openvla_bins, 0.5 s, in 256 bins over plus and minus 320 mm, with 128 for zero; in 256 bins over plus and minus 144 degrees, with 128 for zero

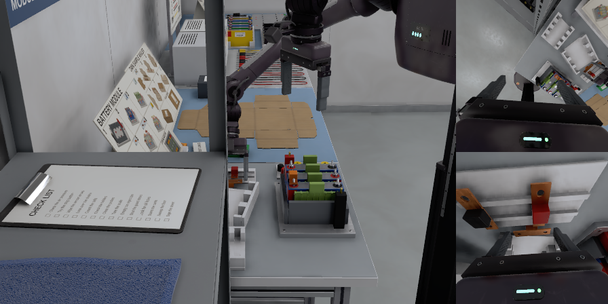R 5 79 1721, 2 99 -14, 100 -2 -1, 89. L 160 -118 1168, 2 91 42, -51 -36 79, 110. Base. Camera 829, -2 -91 -42

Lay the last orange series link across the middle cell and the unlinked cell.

128 130 129 128 128 128 159 128 128 128 128 128 128 255 128 128 128
